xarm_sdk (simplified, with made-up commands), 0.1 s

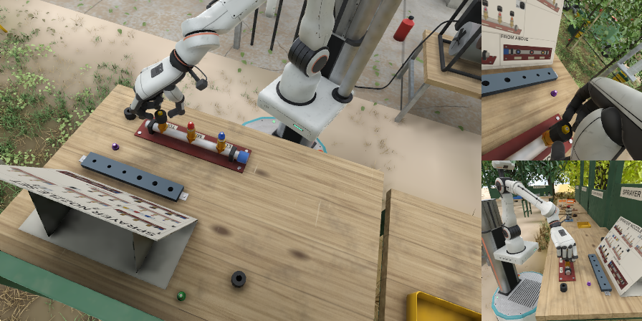R 610 -182 87, -1 0 -100, 79 -61 -1, 23, tips 24 35 155, 24 98 157, 9 62 105, -14 57 94, -30 56 85. Camera 946 340 767, -47 -29 -83, -64 76 9
arm.set_servo_cartesian([609.6, -182.3, 87.0, -179.6, 0.5, 52.3])
arm.set_gripper_position(143)
arm.move_thumb(23.6, 35.3, 154.9)
arm.move_index(23.9, 97.5, 156.6)
arm.move_middle(9.1, 61.6, 105.4)
arm.move_ring(-14.2, 57.3, 93.6)
arm.move_little(-30.2, 55.6, 84.5)

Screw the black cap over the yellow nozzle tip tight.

arm.set_servo_cartesian([610.0, -183.4, 87.6, -179.9, -0.1, 63.2])
arm.set_gripper_position(145)
arm.move_thumb(23.5, 35.2, 154.9)
arm.move_index(23.9, 97.6, 156.6)
arm.move_middle(9.1, 62.2, 104.9)
arm.move_ring(-14.3, 57.6, 93.3)
arm.move_little(-29.7, 55.7, 83.7)
